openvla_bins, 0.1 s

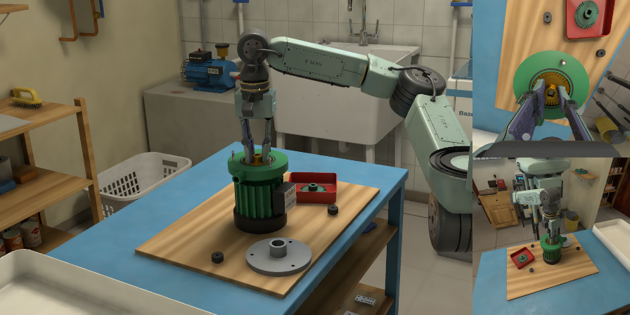R 49 -10 1351, 5 93 37, 97 4 -25, 23. Base. Camera 676, -6 -93 -37

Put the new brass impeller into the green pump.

128 128 128 128 128 128 0 128 128 128
